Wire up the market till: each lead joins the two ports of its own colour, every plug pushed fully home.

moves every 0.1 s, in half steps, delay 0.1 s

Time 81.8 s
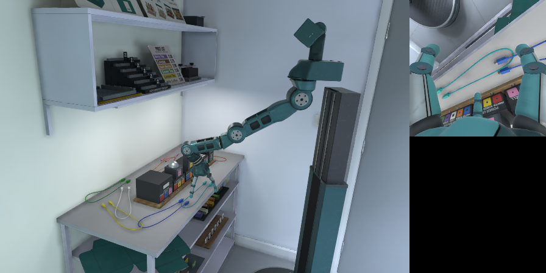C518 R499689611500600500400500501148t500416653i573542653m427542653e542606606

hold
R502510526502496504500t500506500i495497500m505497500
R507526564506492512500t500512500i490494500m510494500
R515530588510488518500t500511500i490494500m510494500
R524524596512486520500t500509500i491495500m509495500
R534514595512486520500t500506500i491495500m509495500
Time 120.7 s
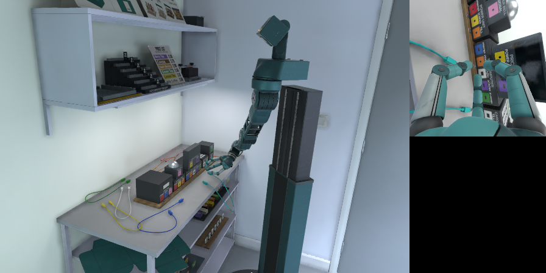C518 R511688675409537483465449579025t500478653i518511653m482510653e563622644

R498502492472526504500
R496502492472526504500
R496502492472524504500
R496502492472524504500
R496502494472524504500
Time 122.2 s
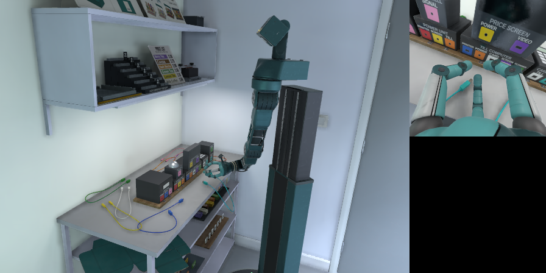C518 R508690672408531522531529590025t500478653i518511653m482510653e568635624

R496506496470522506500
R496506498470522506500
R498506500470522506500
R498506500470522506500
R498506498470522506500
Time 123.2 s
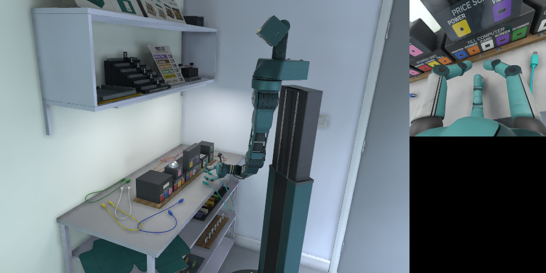C518 R507693672416541537554572544025t500478653i518511653m482510653e568642607

R500502500488508504500
R498504500474518506500
R498506500470522506500
R498506498470520506500
R498506498470520508500
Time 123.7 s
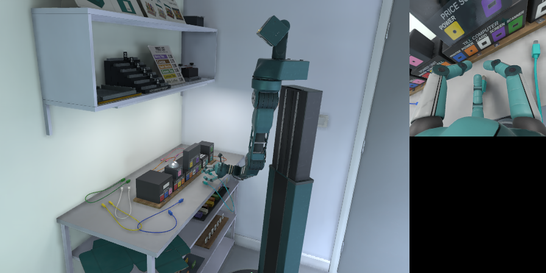C518 R506694672419544539555579526025t500478653i518511653m482510653e568643602

R498506502468522507500
R498506502468522505500
R498506500470520506500
R500506500470520508500
R500506500472520506500
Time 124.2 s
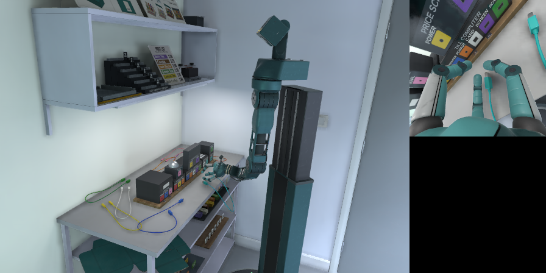C518 R506696672424551540552585491025t500478653i518511653m482510653e568644594

R500502500482512504500
R500500500
hold
hold
R502504492498492498500
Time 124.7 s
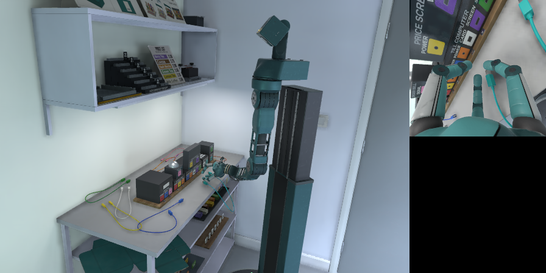C518 R506697672426555539548584474025t500478653i518511653m482510653e568644591

R506510484492482498500
R510512482490478498500
R510514482490480496500
R508518484494488498500
R504524486
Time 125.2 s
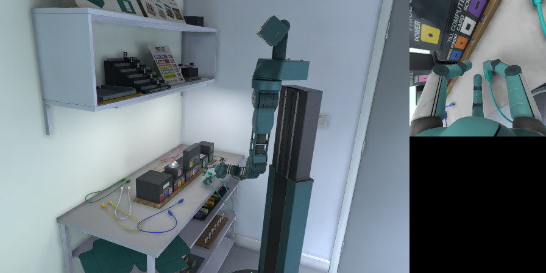C518 R508700668423558525553581476025t500478653i518511653m482510653e568644595

R502520492
R500512498
R500506500
hold
hold
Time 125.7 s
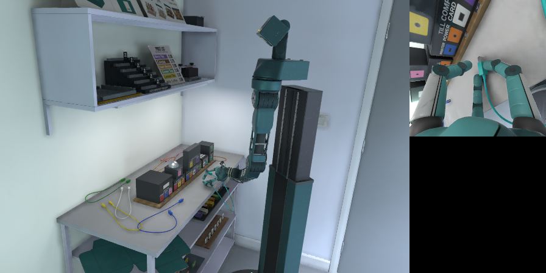C518 R508704666422558523554581476025t500478653i518511653m482510653e568644597

Rt500503500i497498500m503498500
Rt500506500i495497500m505497500
hold
Rt500506500i495497500m505497500
Rt500502499i497498498m503498498
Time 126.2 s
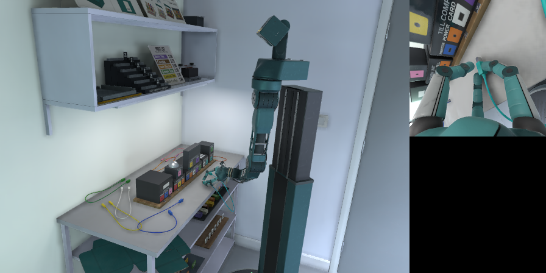C518 R508704666422558523554581476016t500484653i515509653m486508653e568644597

Rt500504498i494496496m507496496
Rt500503498i493496496
R502502500
Rt500501499
hold
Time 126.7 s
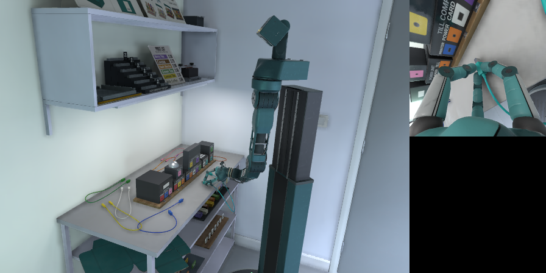C518 R509704666422558523554581476010t500489651i513508652m488507652e568644598

Ri494497497
hold
R500502498
hold
R500498500
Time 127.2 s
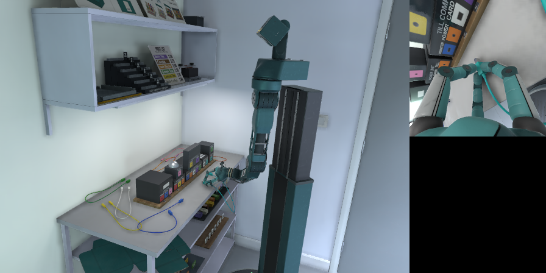C518 R509704666422558523554581476010t500489650i513508652m488507652e568644598

R500494500
R500488500
R500478500
R500470500
R500458500
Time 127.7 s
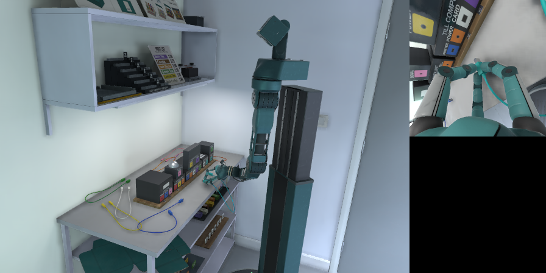C518 R509701666422558523554581476010t500489650i513508652m488507652e568644595

R500452500
R500468500
R500488500
hold
hold
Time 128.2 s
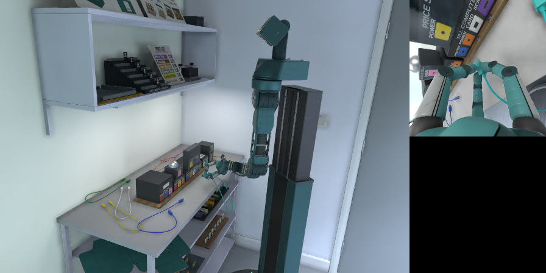C518 R509693666422558523554581476010t500489650i513508652m488507652e569644590

hold
hold
hold
hold
hold
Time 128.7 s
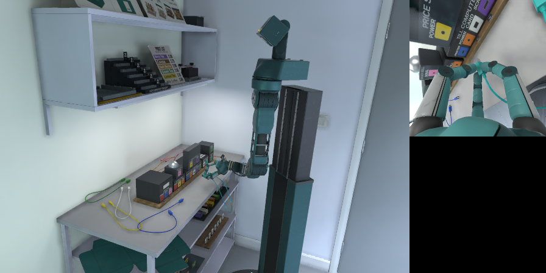C518 R509693666422558523554581476010t500489650i513508652m488507652e569644590

hold
hold
hold
hold
hold
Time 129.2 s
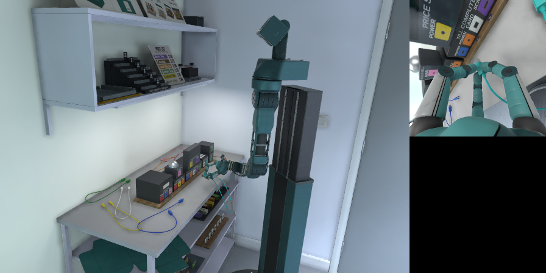C518 R509693666422558523554581476010t500489650i513508652m488507652e569644590

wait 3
R504504506508498488500
R506506514518496476500
R506506516522494472500
R506506516522494472500
R508506514522496472500
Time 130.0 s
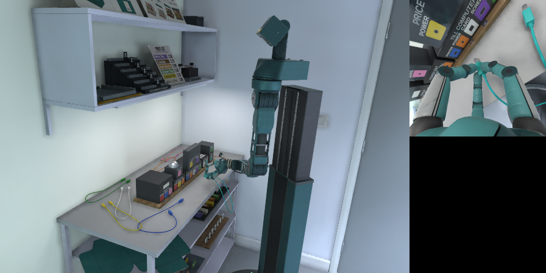C518 R510695669432567529567573489010t500489650i513508652m488507652e569644590

R508504514522496472500
R506500514522496472500
R506494516522494472500
R506490516522494472500
R506488516522496474500
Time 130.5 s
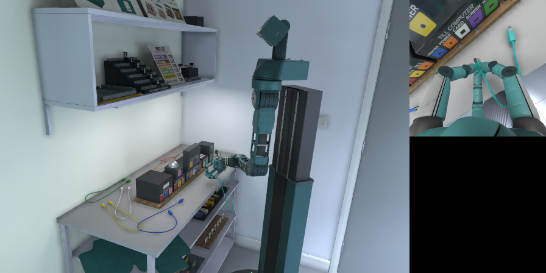C518 R512695674449575542584553506010t500489650i513508652m488507652e569644588

R508488516522496474500
R506488514522494476500
R504492508514496484500
hold
hold
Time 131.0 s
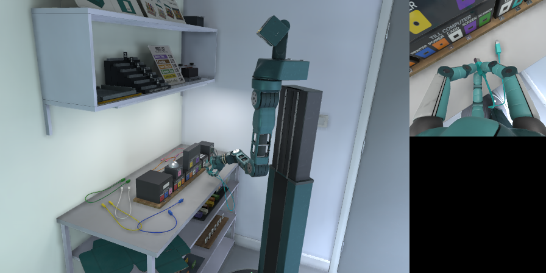C518 R514692678462576553592534517010t500489650i513508652m488507652e569644587

hold
hold
B500500505
B500500519
B500500537
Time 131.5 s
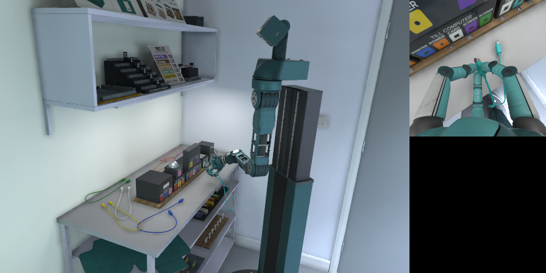C518 R513692677462576553592534518010t500489650i513508652m488507652e569644587

R498498498 B500500552
B500500561
B500500565
B500500564
B500500557
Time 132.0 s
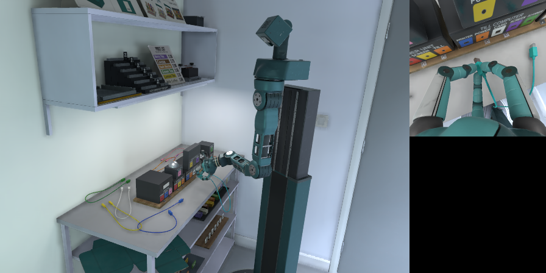C518 R496692657450576542585534539010t500489650i513508652m488507652e572644583

B500500545
B500500530
B500500513
R502500502 B494500502
B484500498
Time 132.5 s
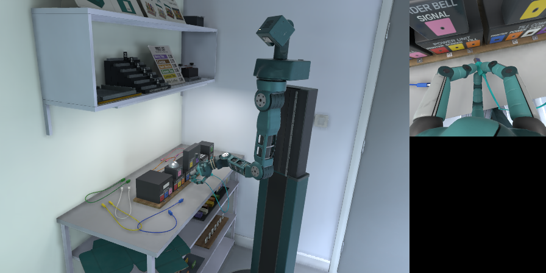C518 R490692648446576537581534548010t500489650i513508652m488507652e573644581

B472500498
B461500499
R506498506 B451500499
B444500499
B439500500
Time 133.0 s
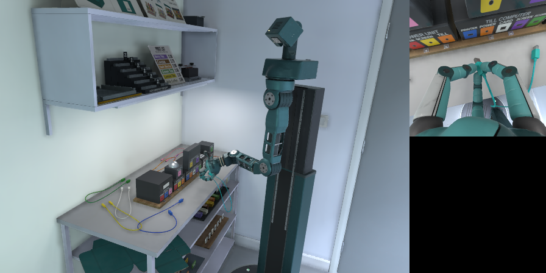C518 R508692663446576537581534547010t500489650i513508652m488507652e590644597

B437500500
B437500500
B439500499
B445500499
B452500499
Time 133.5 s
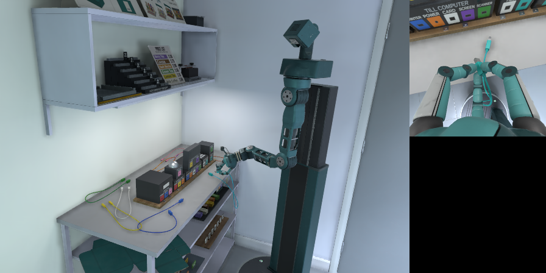C518 R531692684446576537581534547010t500489650i513508652m488507652e611644615

B460500500
B471500500
B483500500
B494500498
B500500488
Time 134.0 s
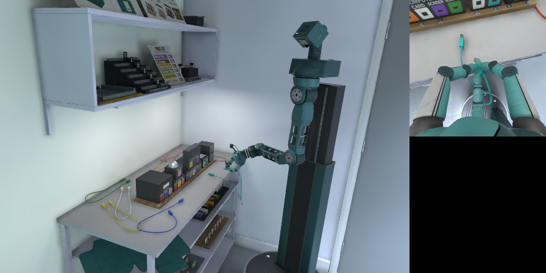C518 R544692695446576537581535547010t500489650i513508652m488507652e626644628

B501500472
B500500455
R504500504 B500500443
B500500436
B500500435
